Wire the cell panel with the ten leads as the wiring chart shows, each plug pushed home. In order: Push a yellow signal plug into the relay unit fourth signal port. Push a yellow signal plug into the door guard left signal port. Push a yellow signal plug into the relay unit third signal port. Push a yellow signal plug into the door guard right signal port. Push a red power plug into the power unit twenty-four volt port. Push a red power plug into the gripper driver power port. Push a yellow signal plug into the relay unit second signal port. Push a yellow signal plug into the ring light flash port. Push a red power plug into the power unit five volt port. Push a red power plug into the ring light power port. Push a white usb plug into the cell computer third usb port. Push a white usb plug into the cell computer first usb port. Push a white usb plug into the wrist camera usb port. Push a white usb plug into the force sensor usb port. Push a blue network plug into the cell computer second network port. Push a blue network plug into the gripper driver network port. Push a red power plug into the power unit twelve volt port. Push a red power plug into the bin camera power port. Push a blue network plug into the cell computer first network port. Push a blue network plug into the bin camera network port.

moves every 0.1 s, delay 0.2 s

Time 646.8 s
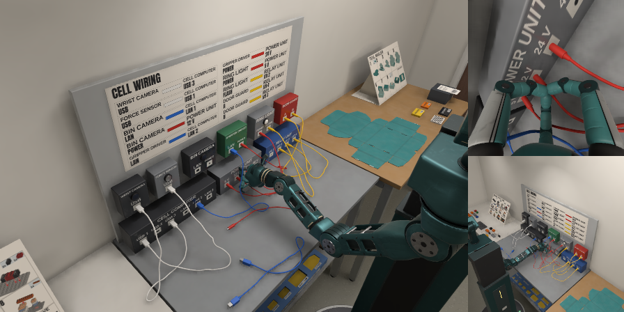C538 R510737508451572550550570449000t500495635i509505637m491505637e585719418

hold
R498499501i482489484
R500500499t500506495i486492488m514492488
R502500498t500496499i497498495m503498495
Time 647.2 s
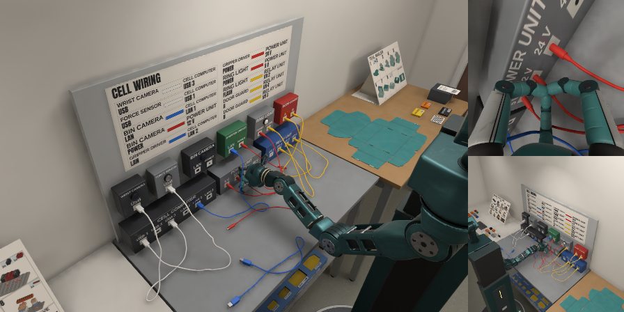C538 R510737508451572549550570449000t500495634i509505637m491505637e585719418

R503499497t500486503i508504499m493504499
R505496495t500486503i509505499m491505499
R507492493t500490502i511506501m490506501
R511488490i505503501m495503501
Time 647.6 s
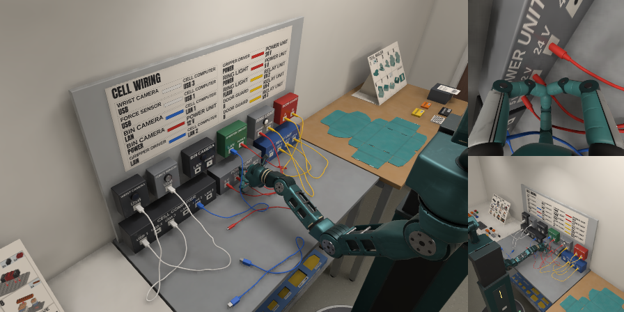C538 R510737508450571550550570449004t500490635i509505636m491505636e586720417

R515485485i501501500
R522480477
R528475471m501500500
R530476470
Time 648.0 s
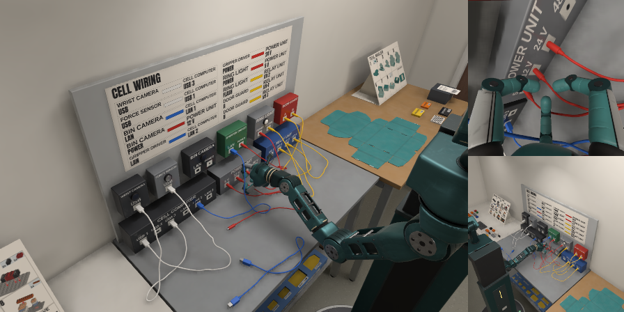C538 R515732503450571550550570449024t500480637i518510637m482510637e589723414

R528479472
R520485479
R512491488
R505496495
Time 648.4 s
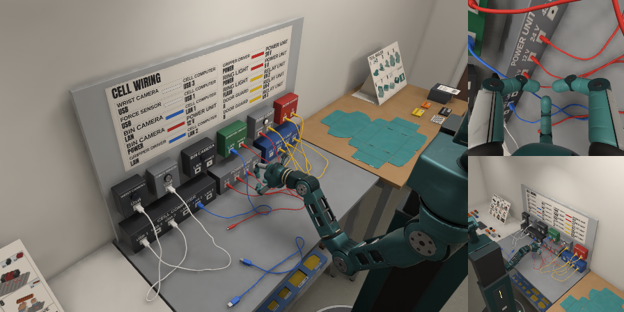C538 R528722491450571550549571449023t500480637i518510636m483510636e595729407

hold
hold
R500500500
B501500500
B509500499
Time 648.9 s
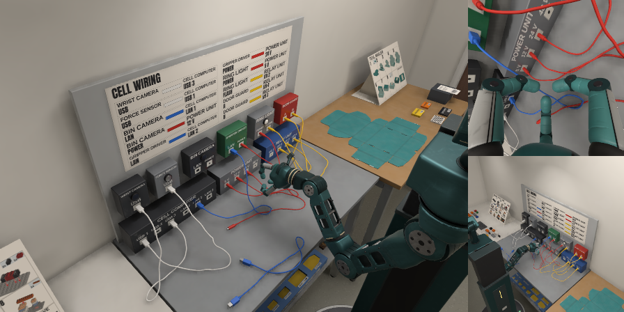C538 R531719488450571550550570449023t500480637i518510636m483510636e597730406

B524500497
B539500495
B549500493
B552500492
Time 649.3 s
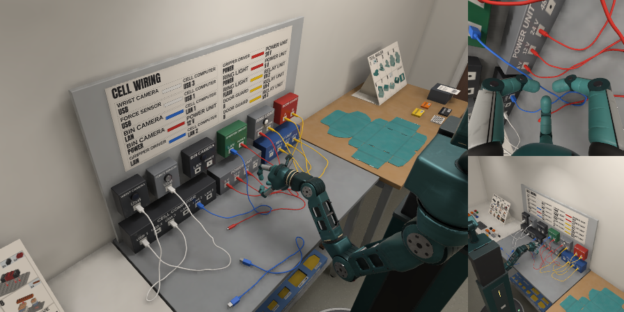C538 R528719484450571549549570448023t500480637i518510636m483510636e593730403

B548500493
B537500494
B522500496
hold
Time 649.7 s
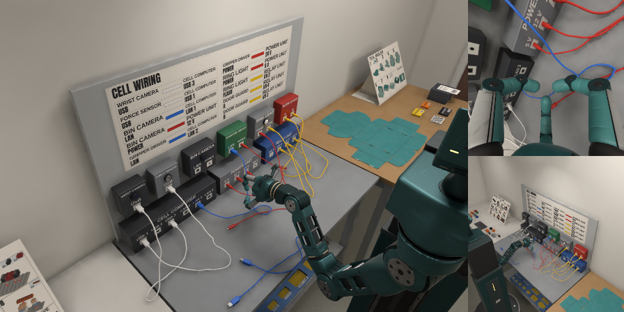C538 R513719470452571551549570448023t500480637i518510636m483510636e579730388

hold
hold
hold
hold
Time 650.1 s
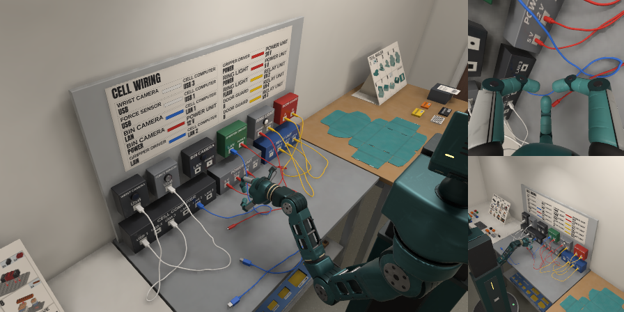C538 R512719469452571551548570447023t500480637i518510636m483510636e575730384

hold
hold
hold
R497500494499497496500t500496500i503502500m496502500
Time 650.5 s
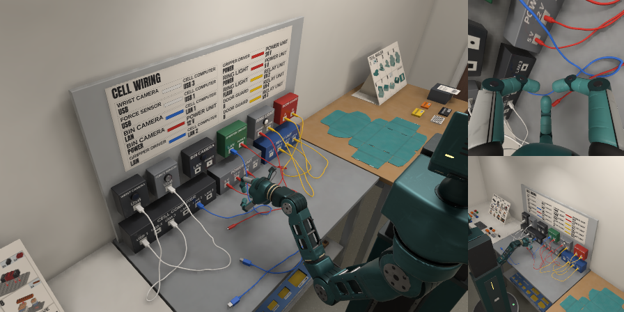C538 R512719468452571551548570447023t500480637i518510636m483510636e575730384

R493500487497492492500t500497500i502501500m497502500
R489499482495486487500t500492500i507504500m493504500
R487498479493480483500t500498500i502501500m498501500
R486499478490475480500t500494500i506503500m495503500
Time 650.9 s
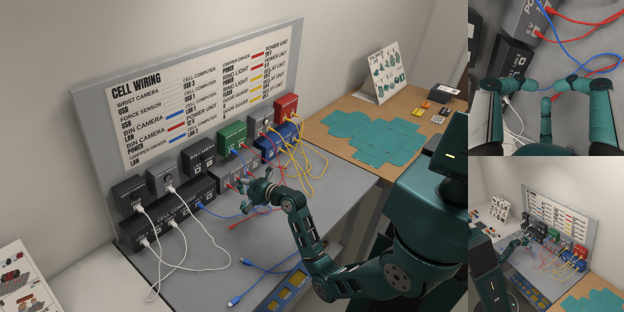C538 R510720465454577545558564450029t500477637i519511636m480511636e574729386

R485499477488471479500t500499500i501501500m499501500
R485499477486469480500t500494501i506503501m494503501
R486500477485468483500t500499500i501501500m499501500
R485502477484467486500t500495502i506503503m494503503
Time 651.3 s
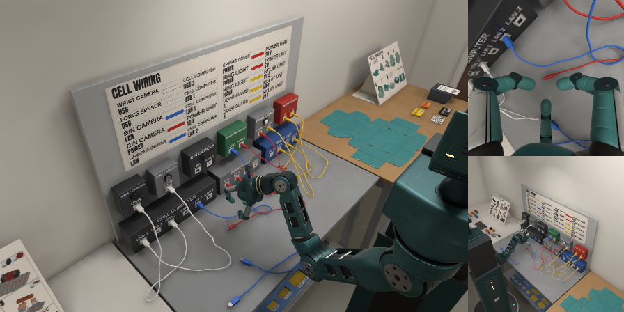C538 R504720454468593517589536473039t500472637i524514636m476514637e566720397

R483506477483468488500t500493507i509505510m491505510
R481516484486475492500t500486515i509505513m490506514
R482525492490484496500t500483513i514508512m489506510
R487524498495493498500t500482507i516509506m485509506
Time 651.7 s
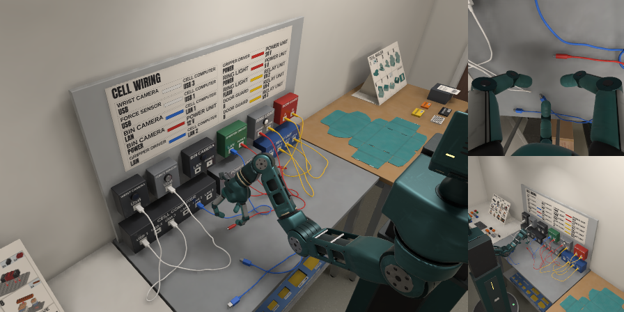C538 R498722443488598484598514513056t500465642i532519643m468519644e556704408

R494517502t500485502i515509503m485509503
R498508502500500500500
Rt500494499
R500500501
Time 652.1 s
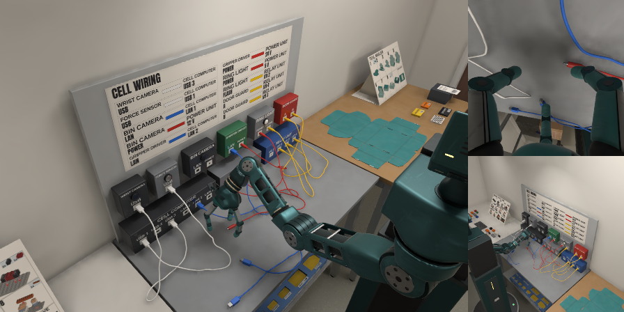C538 R493731442494597477597512522097t500443653i550529653m451528653e551698409

Rt500498500
hold
hold
R499505500
R499511500
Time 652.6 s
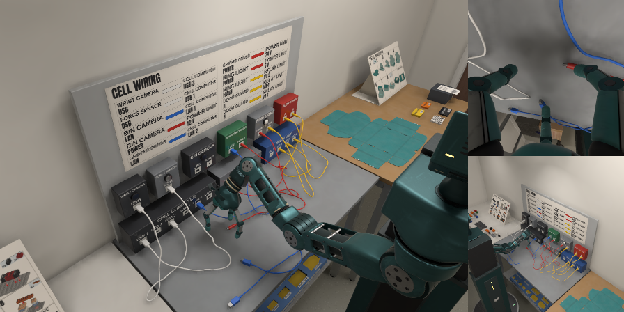C538 R493731442494597477597512522104t500439653i552530653m448530653e551698409

R498514500
R498514501
R499512500
R500510499
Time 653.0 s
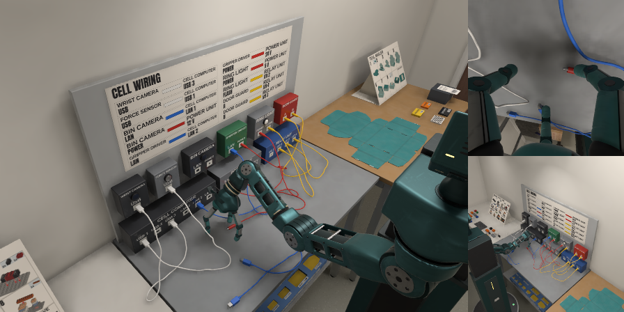C538 R493736442494597477597512522104t500439653i552530653m448530653e552699409

R503507497
R507504495
R510502492
R511502491
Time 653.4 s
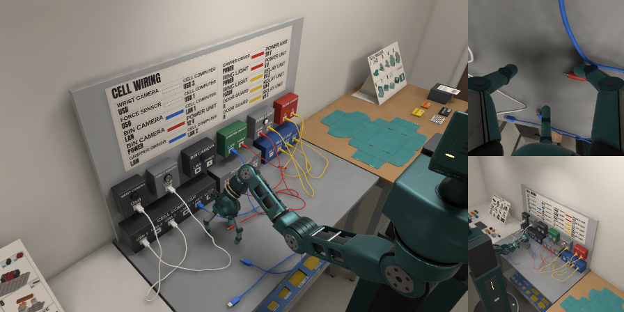C538 R493739442493597477597512522104t500439653i552530653m448530653e552701408

R510502492
R508501493i501501500
R504495499
R500487505
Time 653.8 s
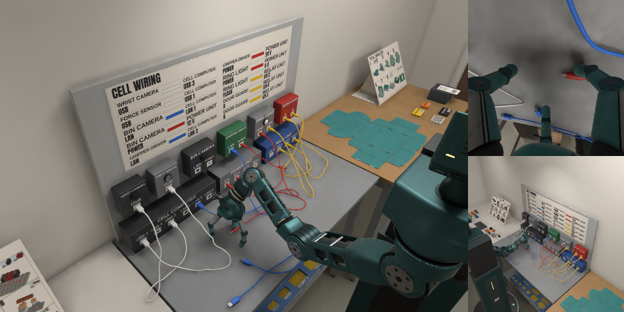C538 R497739439493597478597512523104t500439653i552530653m448530653e555706405

R502477507
R507473507
R508477505
R506483503
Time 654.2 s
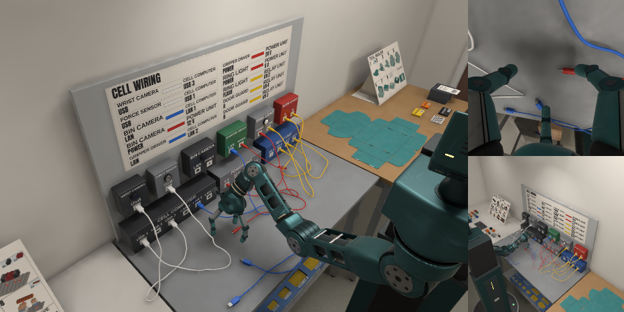C538 R498733440493597477597512522105t500439653i553531653m448530653e555704407

R503492501
hold
hold
Rt500506500i495497500m504498500
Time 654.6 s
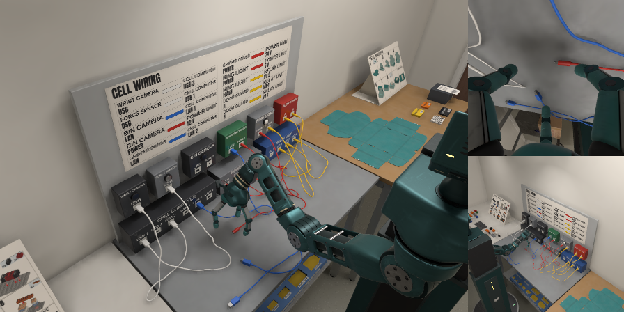C538 R500727442493597477597512522105t500439653i553531653m448530653e555701410

Rt500512500i491495500m509495500
Rt500511500i490494500m509495500
Rt500507500i490494500m510494500
Rt500504500i490494496m510494495
Rt500508496i490494491m510494491
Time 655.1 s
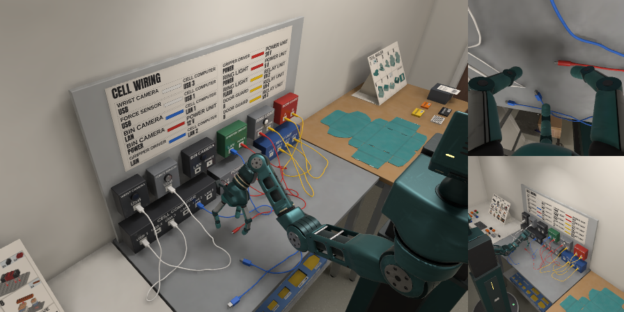C538 R500727442493597477597512522087t500449653i546526653m455526653e555701410

Rt500512490i490494487m510494486
Rt500511488i490494488m510494488
Rt500512488i490494492m510494492
Rt500510493i491495497m509495497
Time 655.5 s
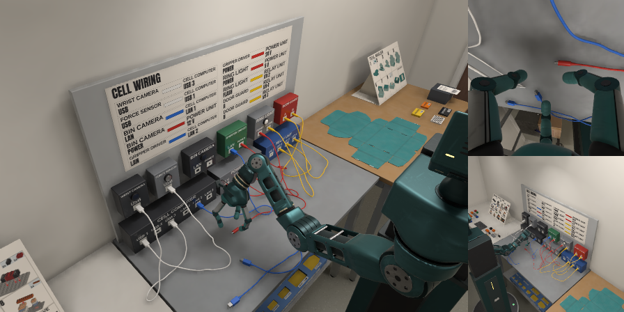C538 R500727442493597477597512522060t500459648i532519644m468519644e555701410

Ri491495499m509495499
Rt500504499i495497500m504497500
Rt500503500i495497500m504497500
Rt500505500
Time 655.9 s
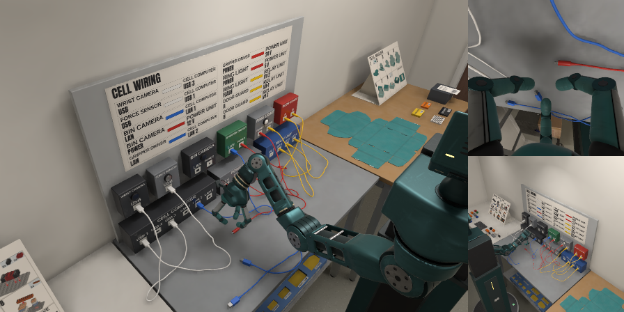C538 R500727442493597477597512522034t500472637i521512637m479512637e555701410

Rt500506500
hold
Rt500500499i498499499m502499499
Rt500502498i495497497m505497497
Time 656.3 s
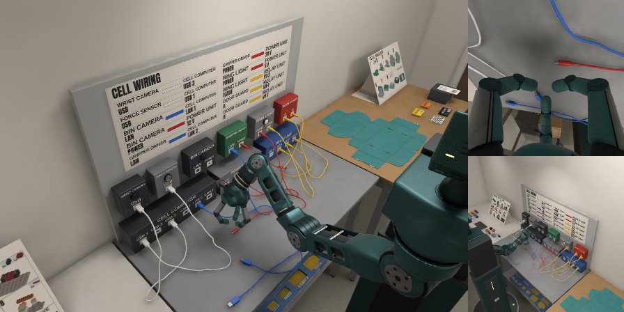C538 R500727442493597477597512522024t500477637i517510637m483510637e555701410

Rt500500499i499500499m501499499
Rt500503499i497498498m503498498
Rt500502501i503502501m498501502
Rm498501502
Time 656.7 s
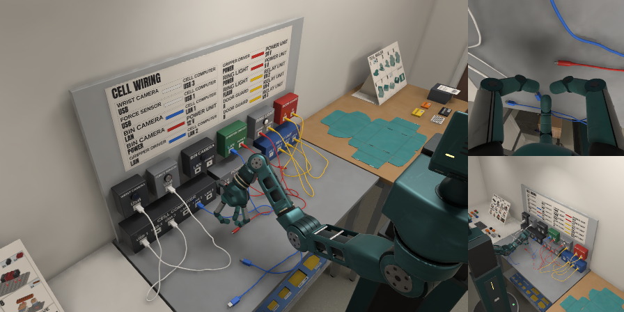C538 R500727442493597477597512522017t500480635i513508635m486508635e555701410

R503500503500499502500
R507500507499497505500
R512500512499494511500
R517500517499490517500
R521502522499486523500
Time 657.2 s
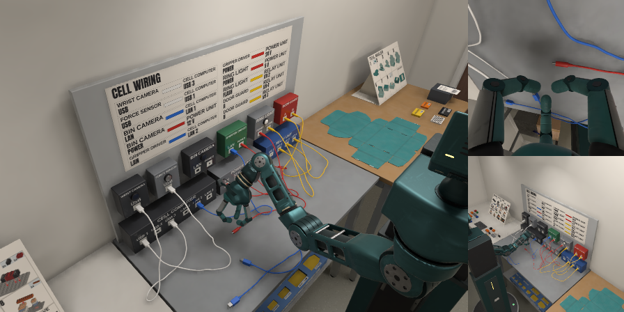C538 R502727444489596476595517525020t500481636i516509636m484509637e557701411

R524504525500484527500
R519510522501486524500
R509521514501491516500
R501525505501496508500
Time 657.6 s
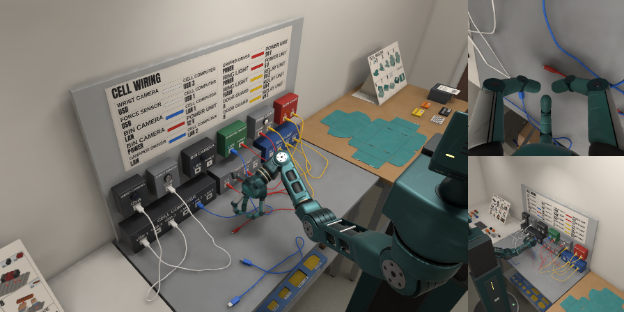C538 R510728454462587470576548543020t500482636i516509636m484509637e568700417

R497519500501499503500
R497510498
R498504499
hold
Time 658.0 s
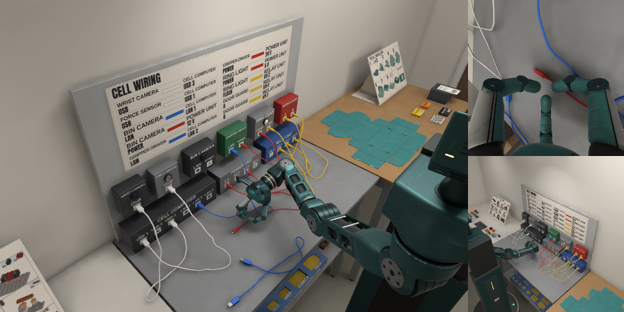C538 R510736456454583468568556547020t500482636i516509636m484509637e571697420

R500500500
hold
hold
R496503497
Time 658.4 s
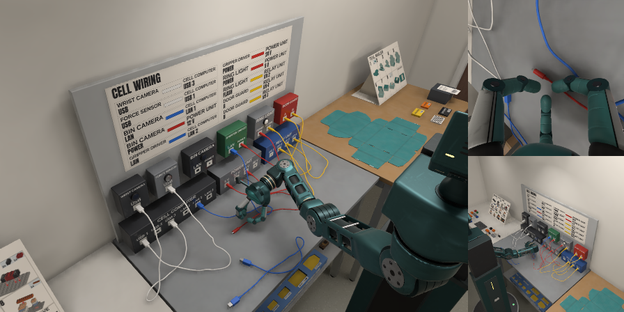C538 R510737455454583468568556548020t500482636i516509636m484509637e571697420

R491506494500501500500
R487510491500502500500
R486512491500502500500
R490513493
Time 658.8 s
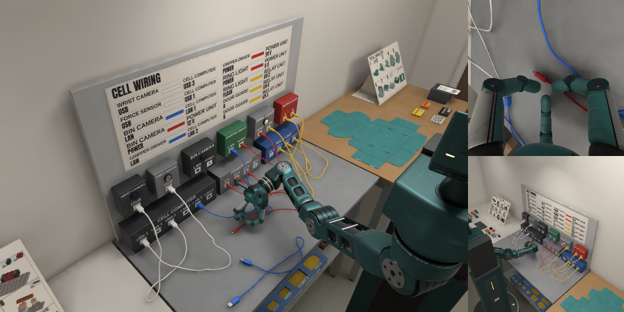C538 R508739454454583468568556547020t500482636i516509636m484509637e570699419

R495512497
R498511499
R499507499
R500504499
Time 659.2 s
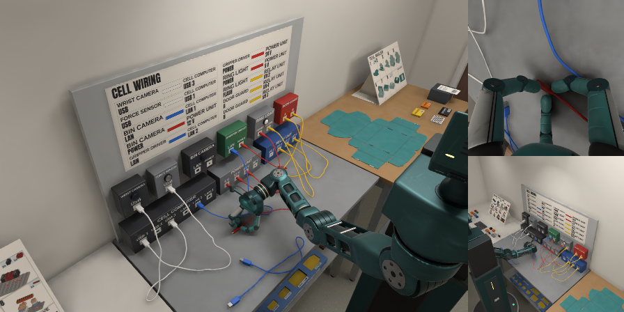C538 R504745451453583469569556546020t500482636i516509636m484509637e568702416

Ri500500501
Rm499501500
Rt500505500i496498501m504498500
hold
Rt500505500i496498500
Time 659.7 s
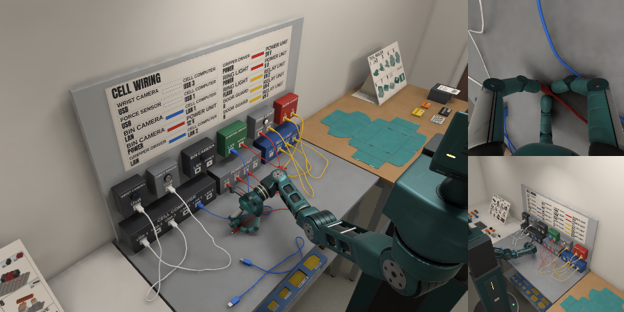C538 R504745451453583469569556546020t500481636i516509636m485509636e568701416

Rt500504500i496497500m504498500
Rt500504500i496497500m504498500
Rt500504500i496498500m504498500
Rt500499500i499500500m501500500
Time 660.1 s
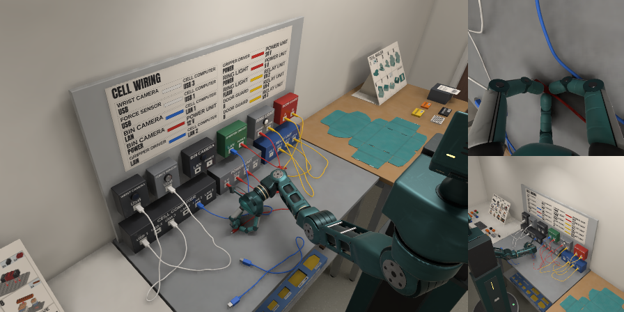C538 R504745451453583470569556546010t500487636i512507636m489507636e568701416

R499503499t500503498i494497496m505497497
Rt500503498
hold
Rt500503499i494496495m506497496
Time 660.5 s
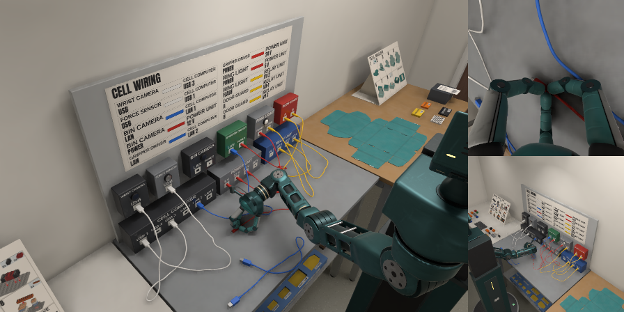C538 R504745451453583469569556546007t500489636i510506637m490506637e568701416

Rt500503499i493496495m507496496
R499500499i492495494m507496495
R499496499t500503499m508495494
R499491499t500503499i490494493m509495494
R500485500t500503499i491495493m509495493
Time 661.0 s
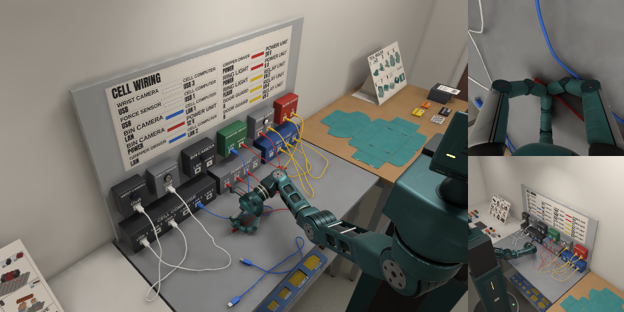C538 R504745451453583469569556546004t500492634i510506637m490506637e568702416

R501483500i490494492m510494492
R501482500t500504498i489494491m511494492
R500487500i488493491m512493491
R500494500t500505497i488493490
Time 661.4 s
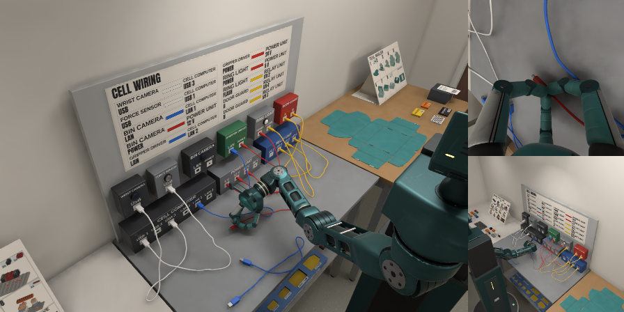C538 R504740451453583469569556546001t500494633i509505637m491505637e568702416

R500498499i487492489m513493489
hold
hold
hold
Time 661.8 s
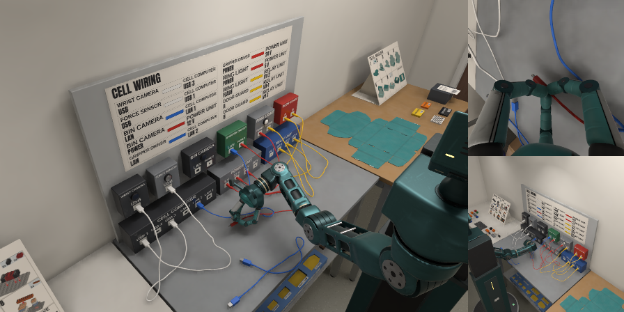C538 R504736451453583469569556546001t500494633i509505637m491505637e568702416

R499495504501504501500
R497488508502508501500
R496480513503516502500
R495474517505524503500t500505497
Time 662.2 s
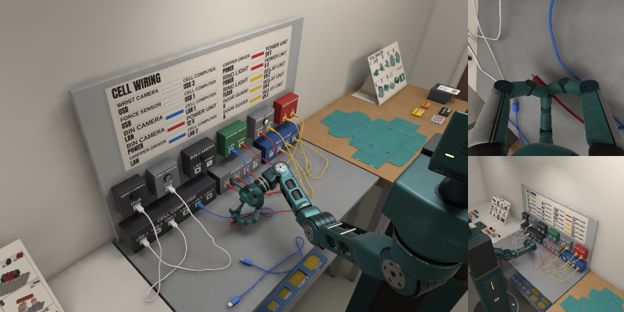C538 R503735452452583472570556544001t500494633i509505637m491505637e569703416

R494473519507530504500t500506497i486492489m514492489
R492473520509534504500t500507496i485491487m515491487
R491475520510535502500t500508494i483490485m517490485
R491476520510536501500t500509494i482490484m518490484
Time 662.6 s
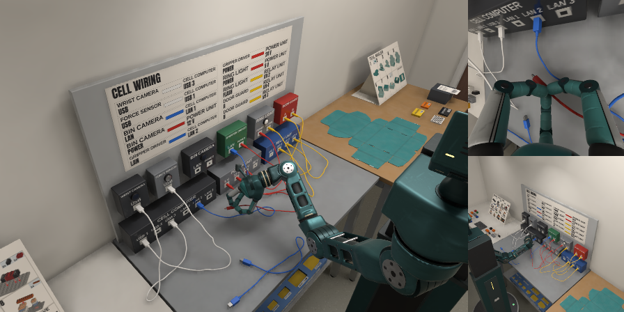C538 R501724461442582499580557519001t500494634i509505637m491505637e571711410

R491475522510536500500
R490474523510535499500
R487473527509534497500
R484474529508532496500
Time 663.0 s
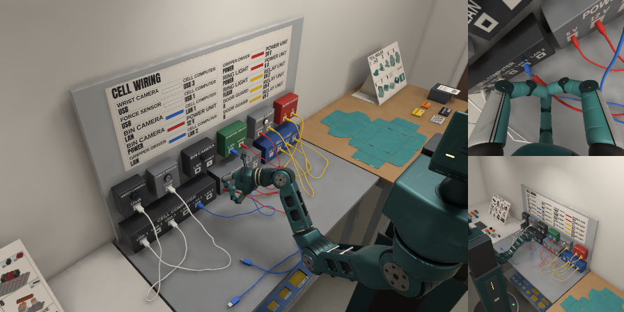C538 R497713471452578539580557484001t500495634i509505638m491505637e567717401

R483482527506521497500
R483491523504509498500
R487498517501503499500
R491500511
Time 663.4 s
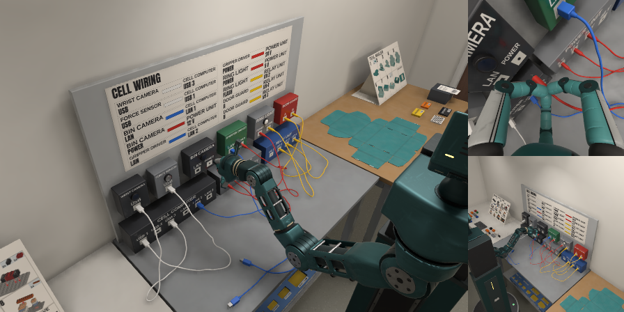C538 R490704483474575561572557460001t500495634i509505638m491505637e554710400

R495501505t500508494i483490485m516490485
Rt500506496i486492488m514492488
hold
hold
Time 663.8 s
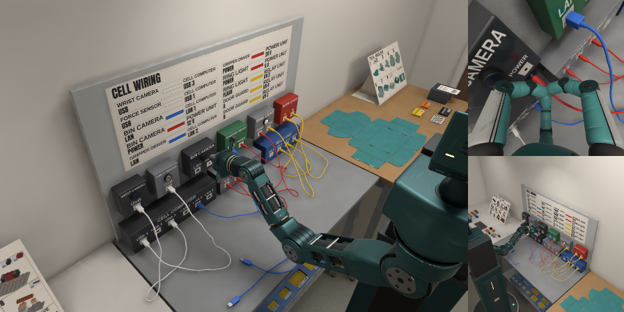C538 R487703487475575561571557460001t500495634i509505638m491505638e551705402

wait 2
R497500502499501498500
R495500504497501496500
R494500505496501496500
R494500506497501497500
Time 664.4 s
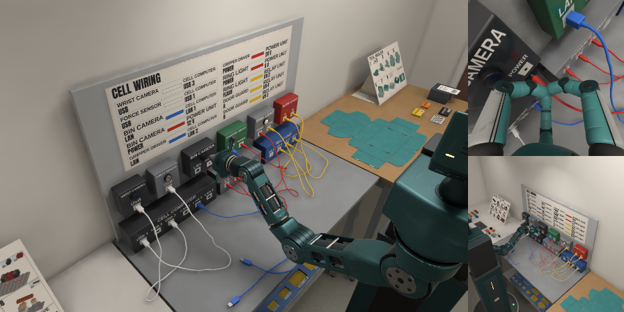C538 R487704488476575561572556459001t500495634i509505638m491505638e550705403

R495500505
R496499504
R497499503
R496500504i484491487m515491487
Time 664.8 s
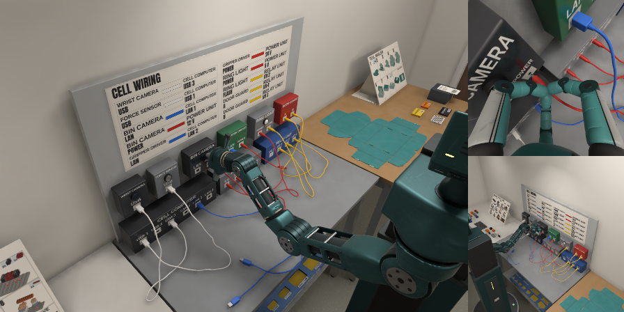C538 R484704490480579558574551456001t500495634i509505638m491505638e547699405

R495500505501500501500t500508494i483490485m517490485
R494500506501499502500t500509493i481489483m519489483
R494500506501499502500
R493499506501500502500t500509493
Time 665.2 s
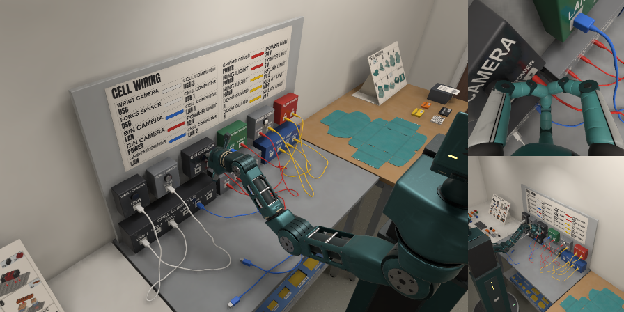C538 R484704490479578559573553457000t500495634i509505638m491505638e547699405

R493499506502500501500
R492499507502499501500
R492499507501499501500
R491499507501500501500
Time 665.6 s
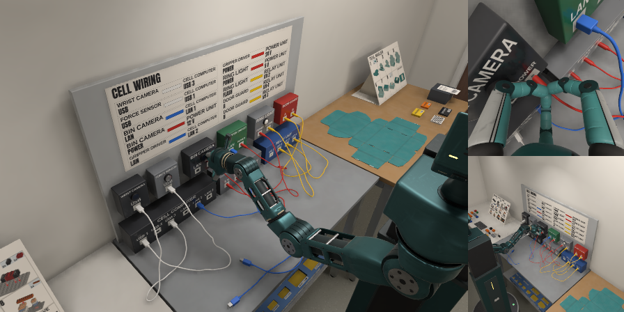C538 R483704491475575561572557460000t500495634i509505638m491505638e548701405

R492501506500500501500
hold
hold
hold
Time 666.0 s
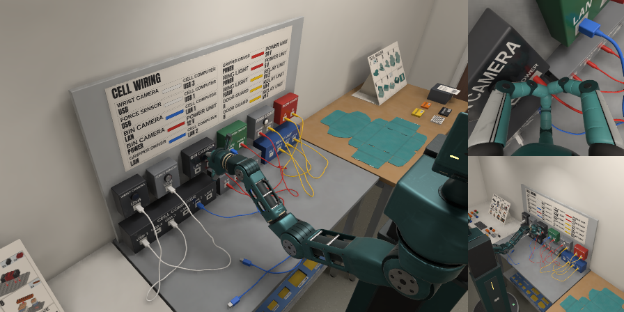C538 R483703492472572563571560463000t500496634i509505638m491505638e549702405

R497501502t500508494i482490484m517490484
R501500500t500503497i489493490m511493490
R502500499t500492501i501501497m499500497
R503499497t500485502i508505498m492505498
R504496495t500483503i510506499m490506499
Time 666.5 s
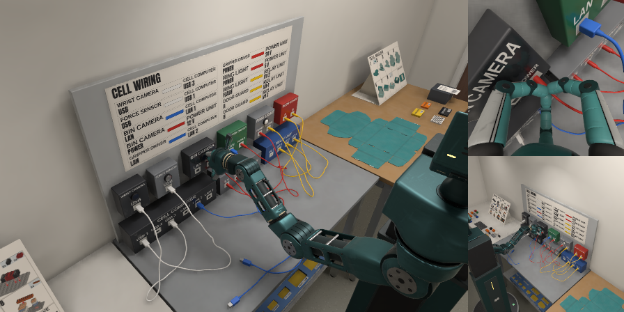C538 R483703492472573563571560462000t500495634i509505638m491505638e549702404

R504493492t500486502i508505500
R507491490t500494501i503502501m497502501
R511489487t500501499
R519487481
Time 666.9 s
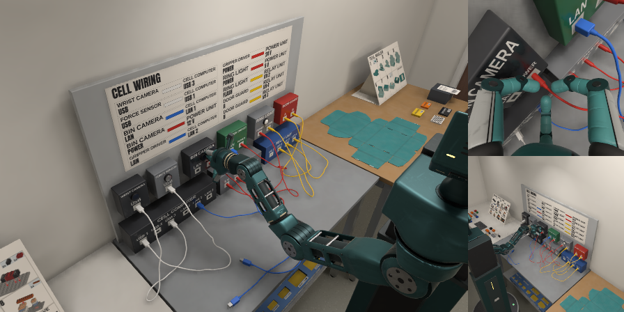C538 R484702490472573562571559462024t500478637i517510636m483510636e550703404

R526488475t500503500
R530493470
R531499468
R528502471
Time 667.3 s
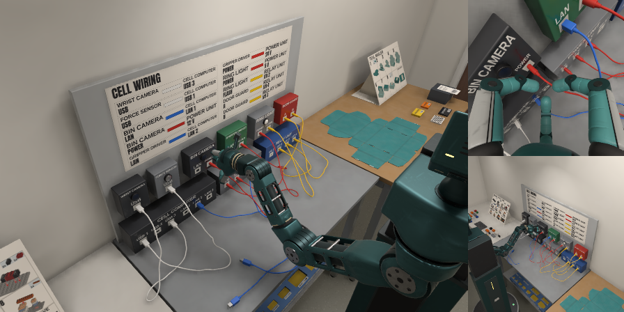C538 R492696482472573563571559462024t500479636i518510637m482510637e552708401

R524503476
R517502484
R510502490
R504501495
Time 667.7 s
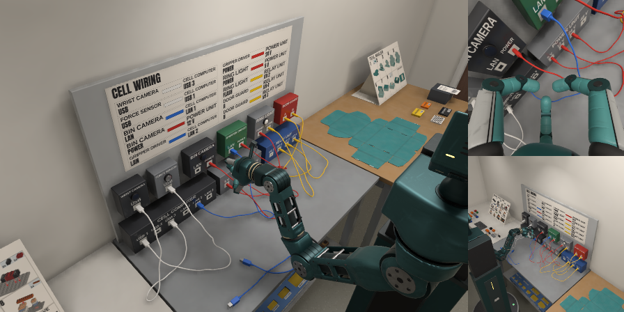C538 R504696470472573563571560462024t500480637i518510637m482510637e558717395

hold
R500500500
hold
hold
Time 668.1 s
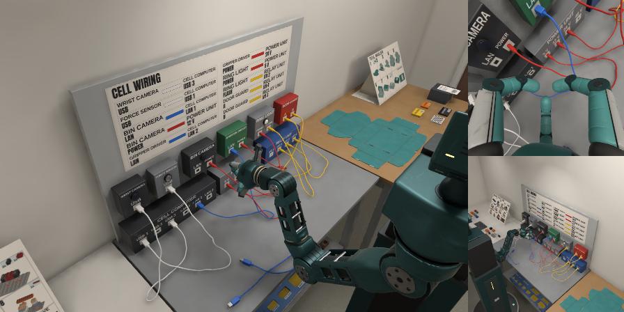C538 R507697467473573562571559462024t500480637i518510637m482510637e560719394

hold
B504500500
B516500501
B531500503
B544500503
B551500503
